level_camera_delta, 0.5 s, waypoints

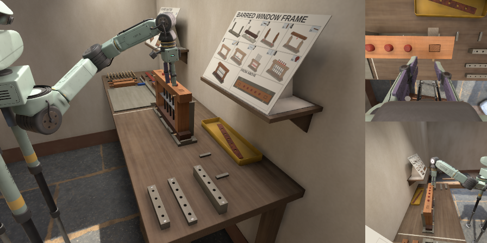R -49 310 968, 7 100 4, 38 1 -92, 40. Base. Camera 622, 0 48 88, 100 0 0

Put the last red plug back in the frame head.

R466490387505500486500 B500500500
